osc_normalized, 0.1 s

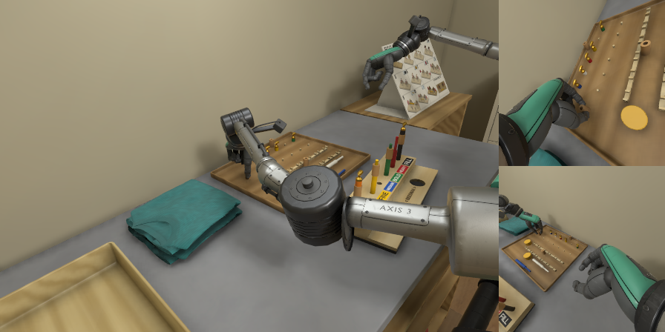R 609 -343 192, -20 54 -82, 94 34 0, 13, tips 15 27 124, 16 67 125, 6 43 74, -10 40 66, -21 39 60. L 735 113 30, 0 0 -100, -76 65 0, 3, tips 15 -35 125, 16 -61 125, 7 -44 68, -9 -40 60, -21 -39 54. Base. Camera 121 638 489, 66 -58 -48, -68 -73 -7

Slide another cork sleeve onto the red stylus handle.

[0.000, 0.000, 0.000, 0.000, 0.000, 0.000, 0.73, 0.000, 0.000, 0.000, 0.000, 0.000, 0.000, 0.000, 0.000, 0.000, 0.000, 0.000, 0.000, 0.000, 0.000, 0.000, -0.004, 0.000, 0.009, 0.000, 0.000, 0.000, 1.00, 0.000, 0.000, 0.000, 0.000, 0.000, 0.000, 0.000, 0.000, 0.000, 0.000, 0.000, 0.000, 0.000, 0.000, 0.000, 0.000, 0.000, 0.000]
